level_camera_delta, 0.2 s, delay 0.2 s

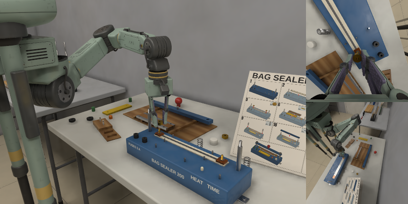R 9 341 781, 0 100 0, -97 0 -23, 22. Base. Camera 462, -1 33 94, 100 4 0

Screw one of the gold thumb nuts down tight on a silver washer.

R498515499500500500492 B500500500
